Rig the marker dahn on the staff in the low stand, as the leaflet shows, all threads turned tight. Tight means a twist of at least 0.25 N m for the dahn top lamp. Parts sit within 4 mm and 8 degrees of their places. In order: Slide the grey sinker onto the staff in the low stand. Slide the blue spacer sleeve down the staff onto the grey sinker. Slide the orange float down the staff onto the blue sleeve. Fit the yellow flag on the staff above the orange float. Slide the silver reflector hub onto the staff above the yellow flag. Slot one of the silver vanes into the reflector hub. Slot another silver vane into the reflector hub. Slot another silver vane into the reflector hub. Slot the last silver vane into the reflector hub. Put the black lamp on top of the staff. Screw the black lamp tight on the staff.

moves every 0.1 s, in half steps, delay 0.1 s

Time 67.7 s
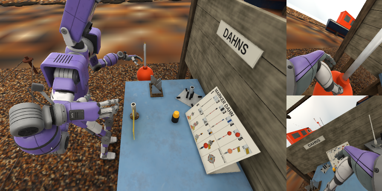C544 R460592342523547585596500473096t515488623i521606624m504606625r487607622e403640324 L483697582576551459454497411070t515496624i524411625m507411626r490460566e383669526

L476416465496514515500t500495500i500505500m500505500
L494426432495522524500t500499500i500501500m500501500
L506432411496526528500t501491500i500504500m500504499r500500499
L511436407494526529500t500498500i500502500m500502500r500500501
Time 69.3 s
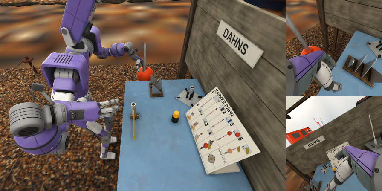C544 R460592342523547585596500473096t515488623i521606624m504606625r487607622e403640324 L492679509514580442442459429056t515489624i524418625m506417625r490460566e404655546

L507514382519504498500
L503510383517506492500
L497508382515506486500
L491506387512508483500
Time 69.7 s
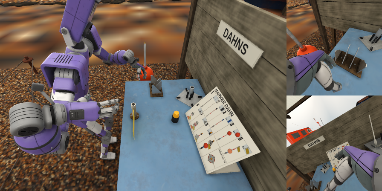C544 R460592342523547585596500473096t515488623i521606624m504606625r487607622e403640324 L494682485514587453441469425056t515489624i524418625m506417625r490460566e420664533

L485506386510510477500e518528437
L480506390504510472500e505526444
L473506393499508468500e487528450
L464504395494506465500e471528452
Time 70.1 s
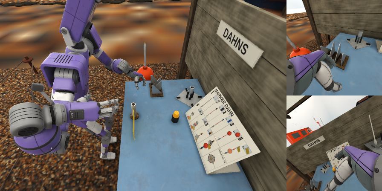C544 R460592342523547585596500473096t515488623i521606624m504606625r487607622e403640324 L491683458527587458432487428056t515489624i524418625m506417625r490460566e423672516

L454494405488504464500e460524460
L444490415484502465500e451522464
L437480425479498468500e446522465
L433474433476494471500e445518466
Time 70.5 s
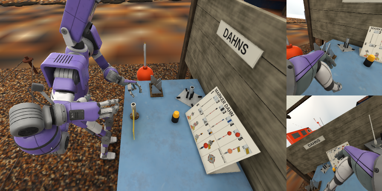C544 R460592342523547585596500473096t515488623i521606624m504606625r487607622e403640324 L481681439547573450429498430056t515489624i524418625m506417625r490460566e414677508

L434474442477494472500e449514468
L441476451480494477500e461508474
L456482465485496484500e484504482
L472488476489498488500e508500491
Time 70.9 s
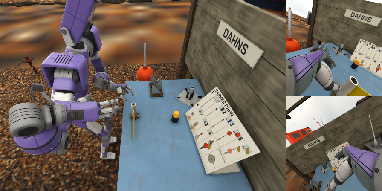C544 R460592342524547585596500473096t515488623i521606624m504606625r487607622e403640324 L468675426561555443432500427056t515489624i524418625m506417625r490460566e406679502

L488496487e513500498
Le507500500
L500500500500500500500
hold
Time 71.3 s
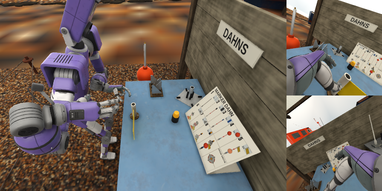C544 R460592342523547585596500473096t515488623i521606624m504606625r487607622e403640324 L466674424563550441432500427056t515489624i524418625m506417625r490460566e407679502

L502502499
L510508493
L521516484
L532526476
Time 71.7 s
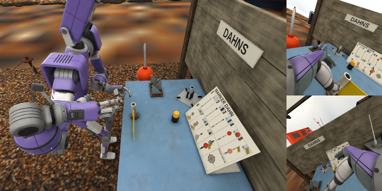C544 R460592342523547585596500473096t515488623i521606624m504606625r487607622e403640324 L468676422563550441432500427056t515489624i524418625m506417625r490460566e408679500

L539532468
L539530466
L536528468e525500476
L528524474
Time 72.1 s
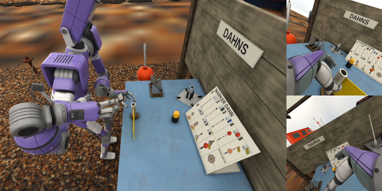C544 R460592342523547585596500473096t515488623i521606624m504606625r487607622e403640324 L476682416564550441432500426056t515489624i524418625m506417625r490460566e412679495

L521518482
L513508490
hold
L500500500
